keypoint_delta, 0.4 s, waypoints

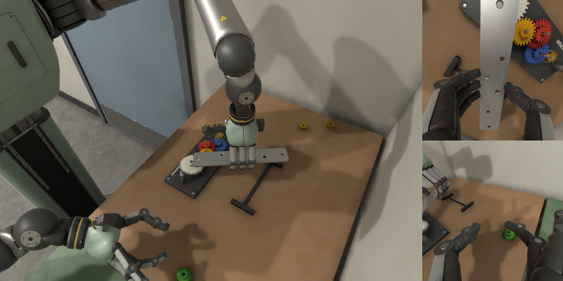R -135 569 224, 92 39 4, 4 0 -100, 44, tips 0 -32 145, 23 102 129, 0 30 147, -23 102 129. L 53 589 463, 1 100 1, -3 -1 100, 40, tips 0 29 144, 23 -28 146, 0 -28 146, -23 -28 146. Base. Camera 1527, -4 75 66, 100 5 0

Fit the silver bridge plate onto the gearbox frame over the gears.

R500500500499500505499500496t500500500m500500500r500500500 L480491514522500480474500521t500474490i500515496m500516496r500516496 B500500500
